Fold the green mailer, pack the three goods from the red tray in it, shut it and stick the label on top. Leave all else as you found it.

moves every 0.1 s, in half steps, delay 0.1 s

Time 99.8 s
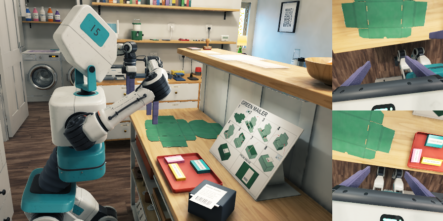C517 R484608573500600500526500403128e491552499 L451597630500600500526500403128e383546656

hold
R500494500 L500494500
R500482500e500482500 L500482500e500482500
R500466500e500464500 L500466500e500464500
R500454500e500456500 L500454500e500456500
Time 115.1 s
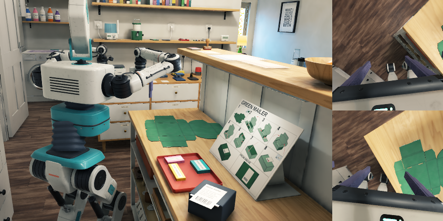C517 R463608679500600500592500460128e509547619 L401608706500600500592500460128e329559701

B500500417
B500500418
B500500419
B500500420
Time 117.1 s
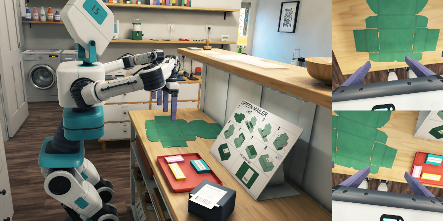C517 R505608587500600500526500404128e487547514 L487608652500600500526500404128e438559705

hold
hold
hold
B500500496
B500500490
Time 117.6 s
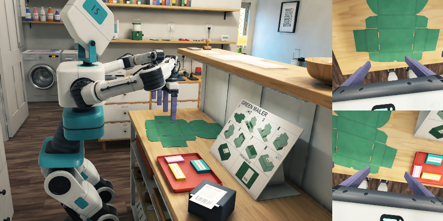C517 R505608587500600500526500404128e487547514 L487608652500600500526500404128e438559706

B500500483
B500500476
B500500470
B500500464
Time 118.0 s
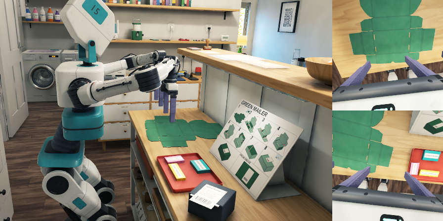C517 R505608580500600500521500402128e483547509 L491608646500600500521500402128e443559703

R499500498 L501500497 B500500458
B500500453
B500500447
B500500442
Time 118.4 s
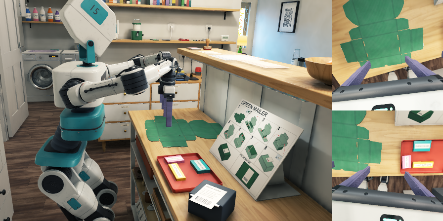C517 R502608564500600500507500400128e472547498 L497608631500600500507500400128e457559695

B500500437
R501500497 B500500433
B500500430
B500500427
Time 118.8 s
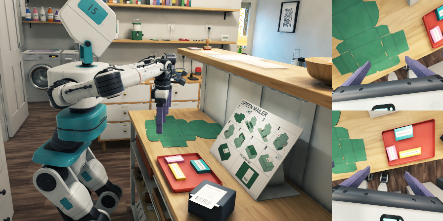C517 R495608541500600500487500401128e453547483 L504608609500600500487500401128e476559680

B500500423
B500500421
B500500419
B500500418
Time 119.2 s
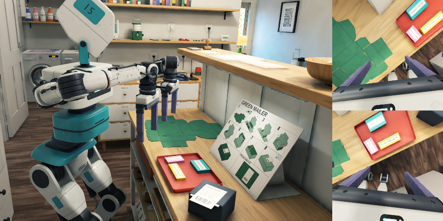C517 R480608517500600500464500407128e426547471 L505608581500600500464500407128e495559656

B500500417
L499500498 B500500417
B500500418
B500500419
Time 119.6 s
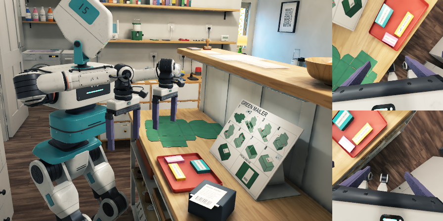C517 R459608496500600500441500419128e395547465 L499608551500600500441500419128e508559627

B500500420
B500500421
B500500424
B500500427
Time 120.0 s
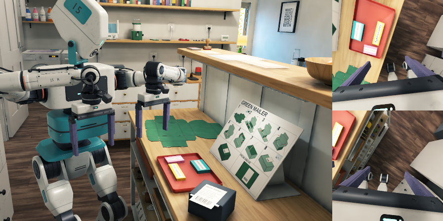C517 R434608482500600500423500436128e364547467 L486608525500600500423500436128e514559596

B500500431
B500500435
B500500439
R501500502 L503500501 B500500444
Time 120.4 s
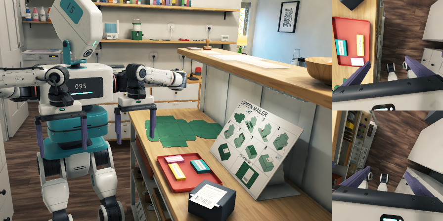C517 R410608474501600500412500453128e338547475 L470608506500600500412500453128e512559569

B500500449
B500500454
B500500460
B500500466
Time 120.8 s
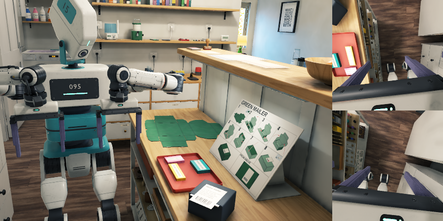C517 R393608472501600500406500467128e320547484 L457608494500600500406500467128e507559549

B500500473
R502500499 B500500479
L501500502 B500500485
R503500501 B500500492
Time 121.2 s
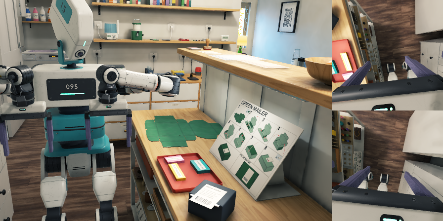C517 R384608472500600500403500475128e311547491 L449608489500600500403500475128e503559539

B503500498
B515500500
L502500499 B531500500
B544500500
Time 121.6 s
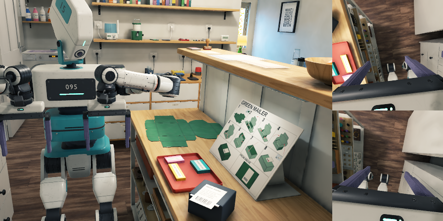C517 R384607469500600499403500475128e311547489 L449608485500600499403500476128e503559535

B550500501
B547500501
B538500500
B523500500
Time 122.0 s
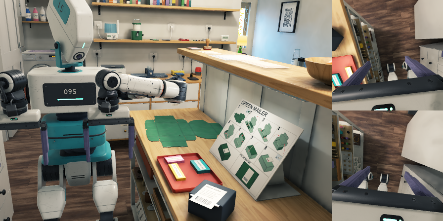C517 R389608448500600500403500475128e316547470 L455608465500600500403500475128e509559515

B507500501
B499500505
B498500511
B499500519
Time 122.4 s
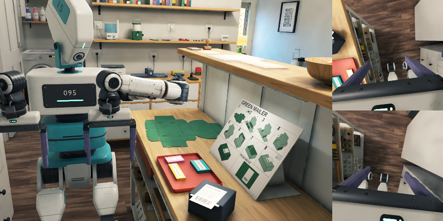C517 R391608445500600500403500474128e318547463 L456608462500600500403500474128e510559510

B500500526
B501500532
B501500538
R502500499 B500500544
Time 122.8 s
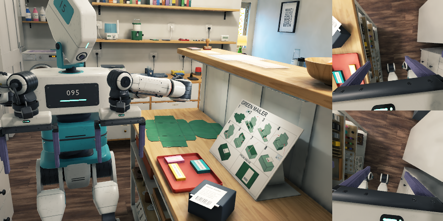C517 R401608445500600500406500466128e326547458 L465608468500600500406500466128e514559519

L503500501 B500500550
B500500556
B500500560
B500500565
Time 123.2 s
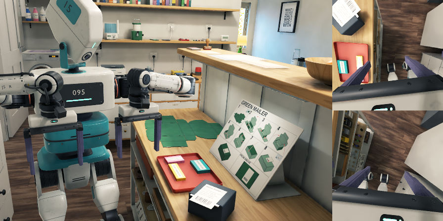C517 R420608447500600500413500451128e343547449 L479608480500600500413500451128e519559538

R501500502 B500500569
B500500572
B500500575
L499500503 B500500578
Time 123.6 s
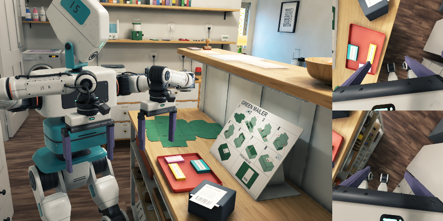C517 R444608456500600500425500434128e368547440 L495608500500600500425500434128e521559565

B500500581
L500500500 B500500582
B500500582
L500500500 B500500583
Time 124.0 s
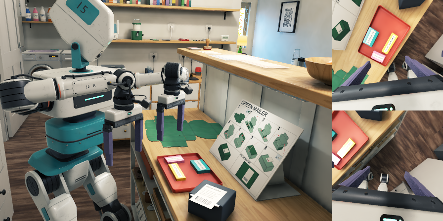C517 R469608471500600500444500417128e398547437 L507608527500600500444500417128e517559596

B500500583
B500500582
B500500580
B500500578
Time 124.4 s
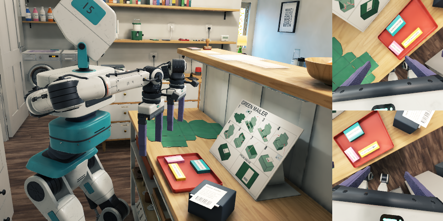C517 R490608493500600500467500406128e430547442 L512608557500600500467500406128e504559626

B500500576
B500500573
B500500569
B500500565
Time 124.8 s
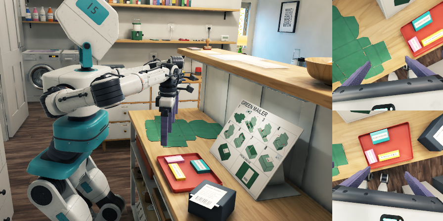C517 R503608517500600500489500401128e457547454 L510608584500600500489500401128e486559650

B500500560
B500500555
L501500497 B500500550
B500500545
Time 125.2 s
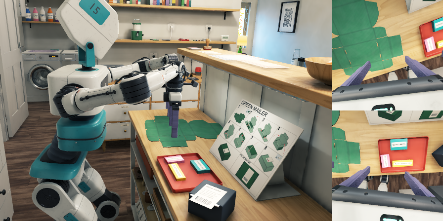C517 R509608537500600500507500400128e476547468 L504608605500600500507500400128e468559665

R501500497 B500500539
B500500532
B500500526
B500500519
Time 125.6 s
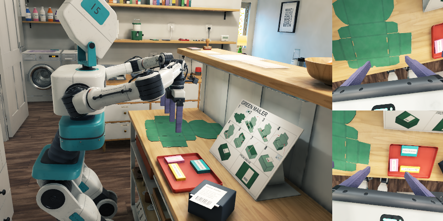C517 R511608550500600500519500402128e487547478 L499608616500600500519500402128e455559673

B500500512
L502500499 B500500506
hold
hold
